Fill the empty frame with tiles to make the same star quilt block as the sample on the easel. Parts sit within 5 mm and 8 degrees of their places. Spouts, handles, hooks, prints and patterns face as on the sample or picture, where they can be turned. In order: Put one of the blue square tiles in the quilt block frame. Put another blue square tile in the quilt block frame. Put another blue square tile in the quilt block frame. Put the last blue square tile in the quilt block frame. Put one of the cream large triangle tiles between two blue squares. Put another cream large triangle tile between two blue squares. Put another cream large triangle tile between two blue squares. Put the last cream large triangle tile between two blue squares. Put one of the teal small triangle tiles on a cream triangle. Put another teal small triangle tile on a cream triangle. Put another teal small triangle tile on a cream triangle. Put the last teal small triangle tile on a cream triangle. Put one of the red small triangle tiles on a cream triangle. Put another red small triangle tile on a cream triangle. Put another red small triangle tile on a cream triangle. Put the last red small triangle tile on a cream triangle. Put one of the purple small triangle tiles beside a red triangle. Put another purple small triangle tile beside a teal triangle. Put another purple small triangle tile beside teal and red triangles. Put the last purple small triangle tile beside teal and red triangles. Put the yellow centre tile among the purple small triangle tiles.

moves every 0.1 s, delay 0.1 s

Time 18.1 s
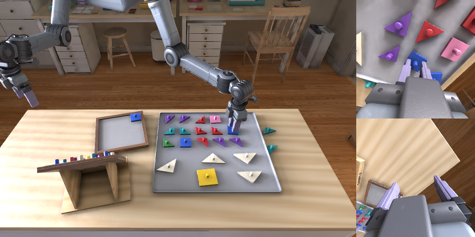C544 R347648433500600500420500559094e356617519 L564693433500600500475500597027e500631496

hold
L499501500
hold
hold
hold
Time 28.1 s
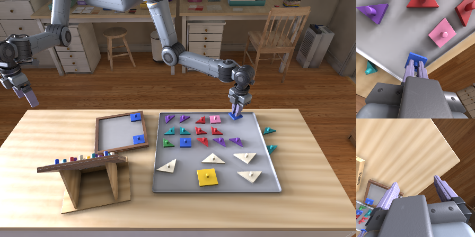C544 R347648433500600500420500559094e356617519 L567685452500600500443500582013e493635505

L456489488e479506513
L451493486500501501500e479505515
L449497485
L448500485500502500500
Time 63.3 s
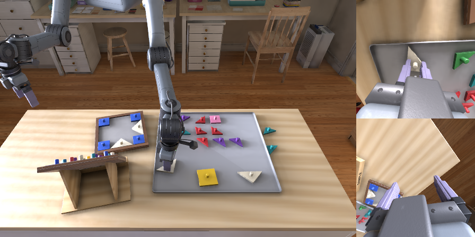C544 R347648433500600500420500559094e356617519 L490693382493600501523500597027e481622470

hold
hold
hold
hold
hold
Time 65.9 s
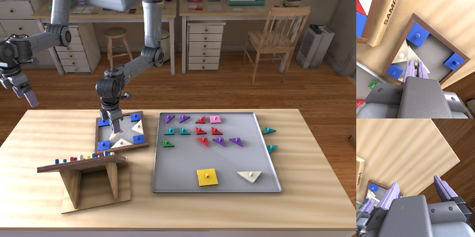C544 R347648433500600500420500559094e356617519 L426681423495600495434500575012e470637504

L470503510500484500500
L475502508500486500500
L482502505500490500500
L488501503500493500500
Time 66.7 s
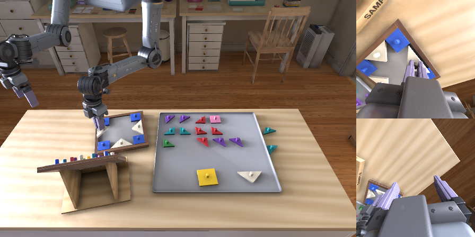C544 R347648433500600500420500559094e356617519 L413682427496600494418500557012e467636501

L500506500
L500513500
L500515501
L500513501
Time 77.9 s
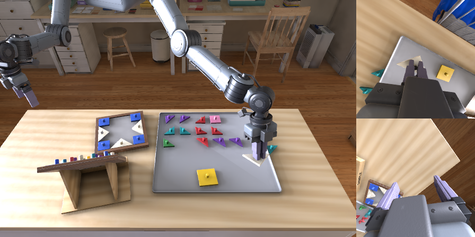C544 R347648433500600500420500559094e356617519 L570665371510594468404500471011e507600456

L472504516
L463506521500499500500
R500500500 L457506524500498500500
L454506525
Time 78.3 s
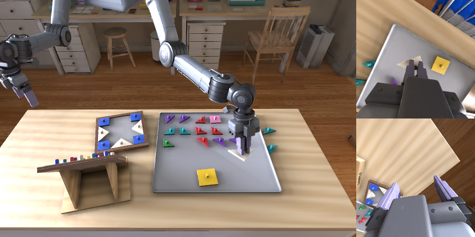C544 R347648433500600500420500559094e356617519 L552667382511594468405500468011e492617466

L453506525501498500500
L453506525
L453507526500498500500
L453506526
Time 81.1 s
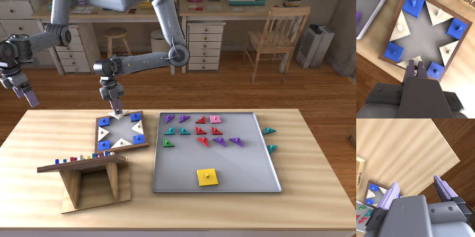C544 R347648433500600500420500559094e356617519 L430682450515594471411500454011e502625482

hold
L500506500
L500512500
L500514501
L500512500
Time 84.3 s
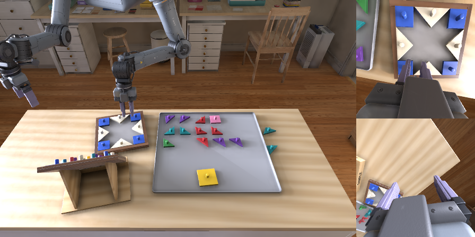C544 R347648433500600500420500559094e356617519 L445683446499597474400499501027e499635526

L529501491503518499500
L529500491502518499500
L528500492502519499500
L528500491502519499500
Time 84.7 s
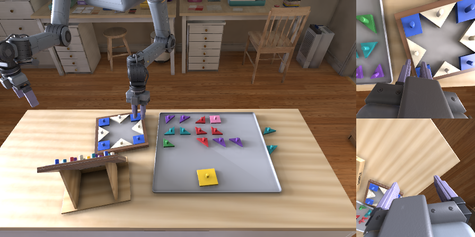C544 R347648433500600500420500559094e356617519 L458683442494598479404500529027e478636539

L528500490503518499500
L528500491503518498500
L528500491502518498500
L528501492502518498500
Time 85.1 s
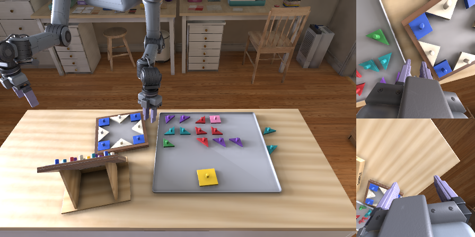C544 R347648433500600500420500559094e356617519 L471683438491599486416500554027e467637535

L528501491502519498500e499503479
L527501491502519498500e503503479
L526502492502518497500e503502481
L522505493502518497500e504502484
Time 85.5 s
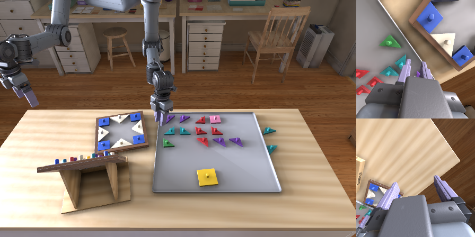C544 R347648433500600500420500559094e356617519 L483684434490599492435500576027e467638526

L520505494502518497500e506501486
L516505495501517498500e506501489
L513505496501516498500e506501491
L509504498501512498500
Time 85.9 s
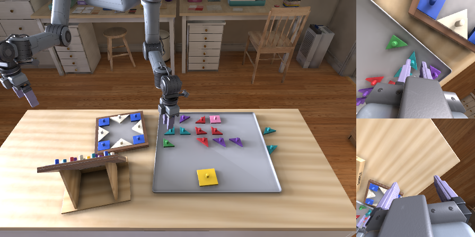C544 R347648433500600500420500559094e356617519 L491686431492600497460500592027e469638520

L506502499501508498500
L502501499500504499500
hold
hold
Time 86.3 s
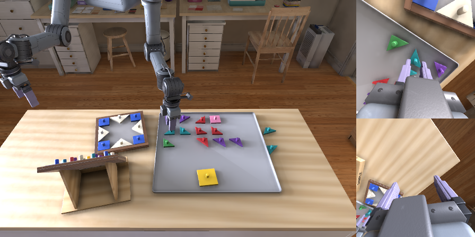C544 R347648433500600500420500559094e356617519 L492687431493600497465500594027e470638519

L500500500500500500500
L500501500
L500506500
L500510500
L500512500
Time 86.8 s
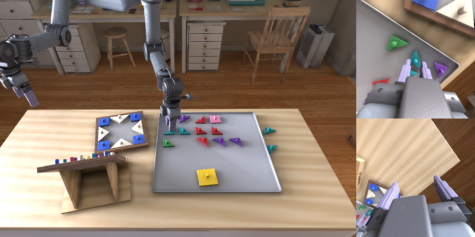C544 R347648433500600500420500559094e356617519 L492689431493600498465500594027e470638519

L500512500500500500473
L500507500
L500503500
hold
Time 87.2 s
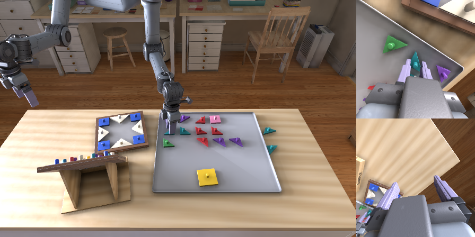C544 R347648433500600500420500559094e356617519 L492693431493600498465500594027e469638519

hold
L500500500
hold
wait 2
L500494500
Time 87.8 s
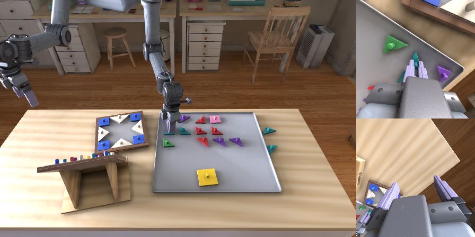C544 R347648433500600500420500559094e356617519 L492693431493600498465500594012e469638519

L498488500
L493484499
L486481498
L475481495500499500500
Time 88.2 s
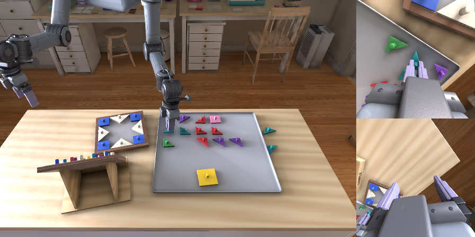C544 R347648433500600500420500559094e356617519 L489687431493600497465500594012e470638520

L465483494500498500500
L456489493500497500500
L449494491500497501500
L447497491500496501500
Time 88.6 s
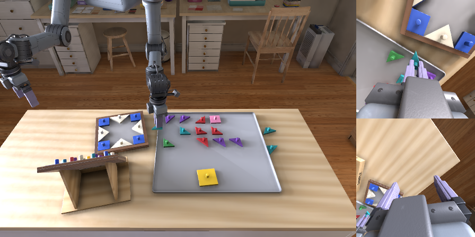C544 R347648433500600500420500559094e356617519 L473681428494600497462500592012e472639519

L447499491500495500500
L448501491500495500500
L448502491500496501500
L447502491500496501500
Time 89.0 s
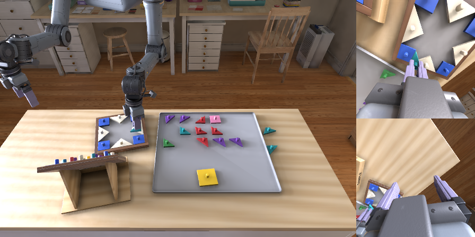C544 R347648433500600500420500559094e356617519 L446681424494600497455500589012e472638512

L448503491500496501500
L453503492500497501500
L459502494500498500500
L470502496500498500500
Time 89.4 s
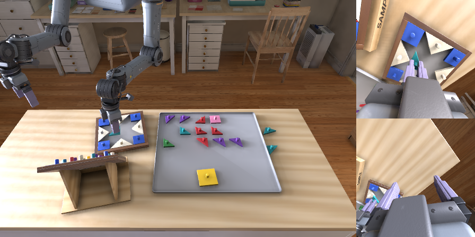C544 R347648433500600500420500559094e356617519 L425682421494600497450500587012e466637504

L481502497
L491501499
hold
hold
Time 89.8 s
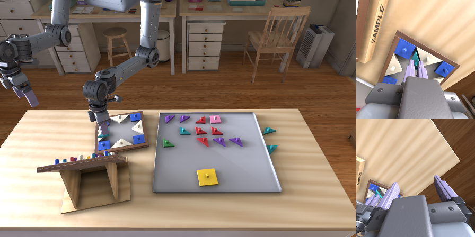C544 R347648433500600500420500559094e356617519 L420683420494600497449500586012e464636502

hold
hold
L500506500
L500512500500499500500
L500514500
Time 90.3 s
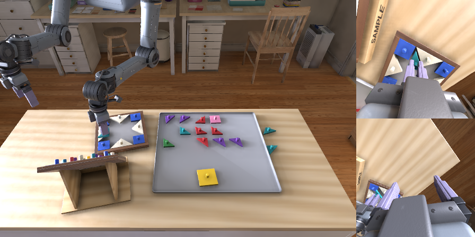C544 R347648433500600500420500559094e356617519 L420685420494600497449500586012e464636502

L500513500
L499510499
L497506498
L497503498
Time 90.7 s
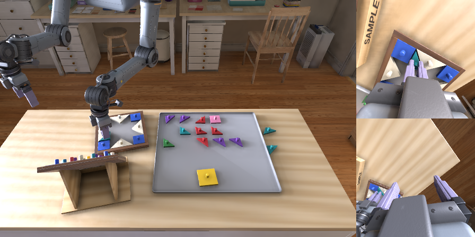C544 R347648433500600500420500559094e356617519 L420690420494600497448500586012e462636502

L497502498500500500510
L499501499500500500508
hold
hold
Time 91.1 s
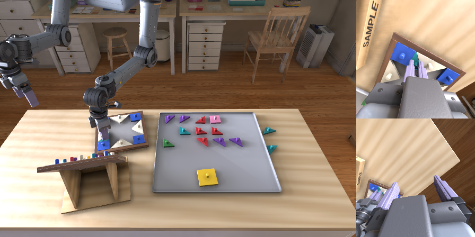C544 R347648433500600500420500559094e356617519 L419690419494600497448500586012e462636502

hold
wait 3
L500497500
L500493500
L502490500
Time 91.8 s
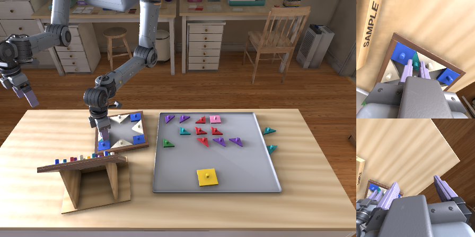C544 R347648433500600500420500559094e356617519 L419689419494600497448500586020e462636502

L506489501500501500507
L515490502
L525490504
L536493505500501500500
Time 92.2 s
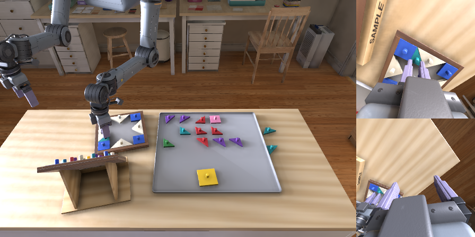C544 R347648433500600500420500559094e356617519 L425684420494600497449500586020e466637504

L545497506500502500500
L549499507500502500500
L550500508500503500500
L551500508500504500500
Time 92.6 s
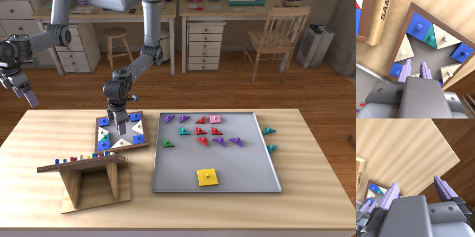C544 R347648433500600500420500559094e356617519 L446683423493600497452500588027e470638512

L552500508500503499500
L552500507500503499500e506500511
L552501507500504500500e503500508
L551502507500504500500
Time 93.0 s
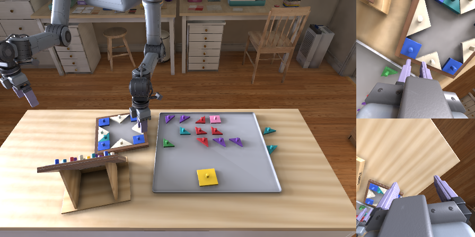C544 R347648433500600500420500559094e356617519 L467683426493600497457500590027e471638518

L551504508500504499500
L551505508500503499500
L550505507500502500500
L545505506500502500500
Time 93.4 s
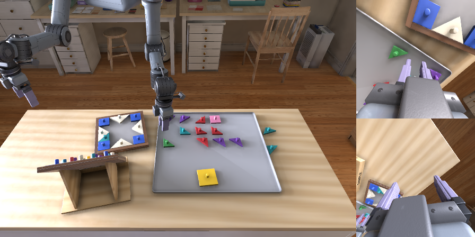C544 R347648433500600500420500559094e356617519 L492685429493600497462500592027e470638517

L538505506500502499500
L528504504
L519502502500501499500
L509501501
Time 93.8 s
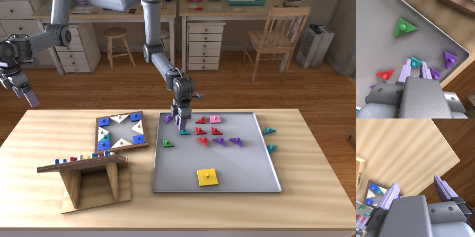C544 R347648433500600500420500559094e356617519 L506687431493600497464500593027e471638515

hold
hold
hold
L501505500
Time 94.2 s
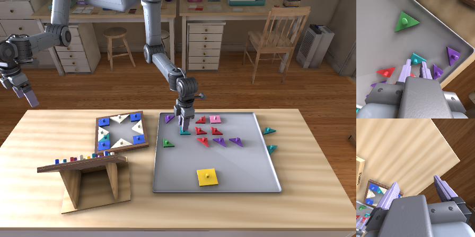C544 R347648433500600500420500559094e356617519 L506687431494600497464500593027e471638515

L500510500
L499512500
L500512500500500500473
L500508500
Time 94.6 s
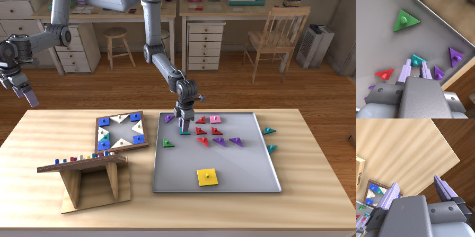C544 R347648433500600500420500559094e356617519 L506691431494600497464500593027e471638515

L500503500
hold
hold
hold
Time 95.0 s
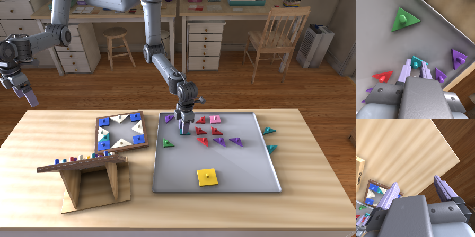C544 R347648433500600500420500559094e356617519 L506693431494600497464500593027e471638515

hold
hold
hold
L500494500
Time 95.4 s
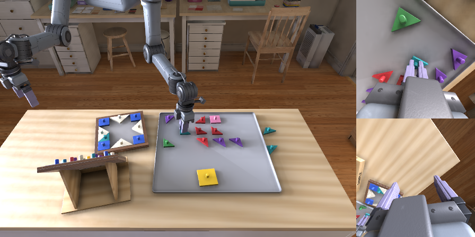C544 R347648433500600500420500559094e356617519 L506693431494600497464500593012e471638515

L498488500
L493484501
L486481502
L474481504500499501500
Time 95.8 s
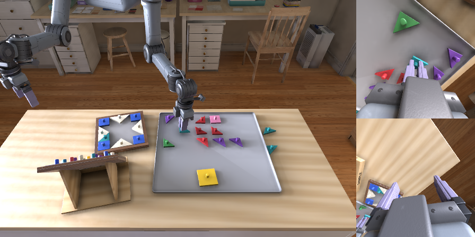C544 R347648433500600500420500559094e356617519 L503686432494600497464501593012e471638516

L464483505500498501500
L455488507501497500500
L450493508500497500500
L448498508500497501500
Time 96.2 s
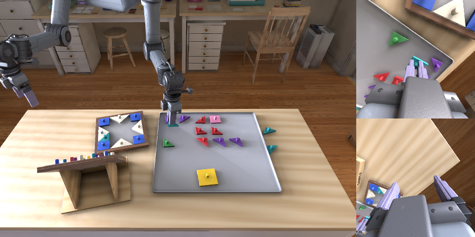C544 R347648433500600500420500559094e356617519 L484680435494600497461501592012e470638525

L447500508500496501500
L447500508500495500500
L447500508500495500500
L447501508500496501500
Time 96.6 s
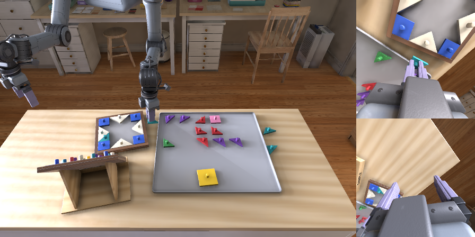C544 R347648433500600500420500559094e356617519 L463680438495600497455501589012e474638530

L446502507500496501500
L447503507500496501500
L448503507500496501500
L453503507500497501500
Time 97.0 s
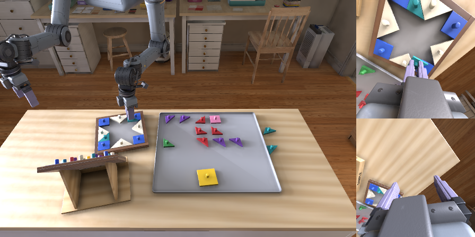C544 R347648433500600500420500559094e356617519 L440681442494600496450500586012e477638526

L460503506500498500500
L470502504
L481501502500499501500
L490500501
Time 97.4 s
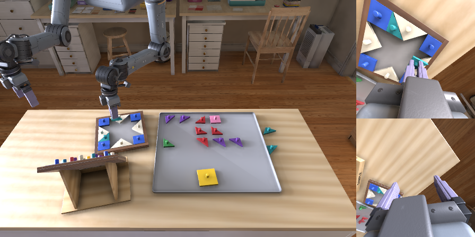C544 R347648433500600500420500559094e356617519 L424682445495600496447500585012e476638521

hold
hold
hold
hold
L500507500
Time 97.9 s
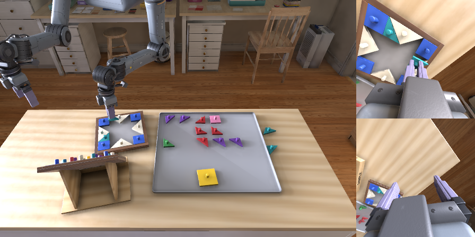C544 R347648433500600500420500559094e356617519 L422682445494600496447500585012e476638521

L500513500
L500514500
L500513500
L499510501
